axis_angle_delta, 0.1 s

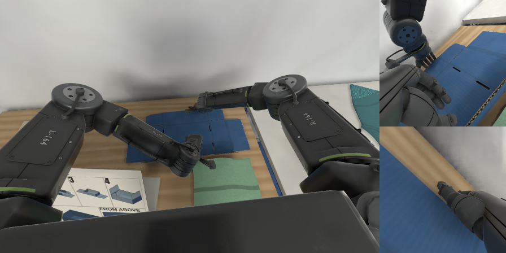R 594 -101 5, -14 0 -99, 99 2 -14, 0, tips 54 80 67, 19 67 88, 4 71 93, -11 66 89, -27 87 86. L 363 -69 96, 7 -15 -99, -96 25 -10, 15, tips 12 -25 104, 18 -52 105, 4 -52 105, -10 -53 102, -24 -54 92. Base. Head -6 57. Camera 124 -8 647, 53 -5 -84, -10 -99 0

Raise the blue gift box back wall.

right position: 0.0 0.0 0.0; thumb: 0.0 0.0 0.0; index: 0.0 0.1 0.0; middle: 0.0 0.0 0.0; ring: 0.0 0.0 0.0; little: 0.0 -0.1 0.1
left position: 2.2 2.3 -0.2; rotation: 0.91 0.13 -0.40 5.0; gripper: 1.4; thumb: 0.0 -0.1 0.0; index: 0.0 0.0 0.0; middle: 0.0 0.0 0.0; ring: 0.0 0.0 0.0; little: 0.0 0.1 0.0
base: 0.0 0.0 0.0
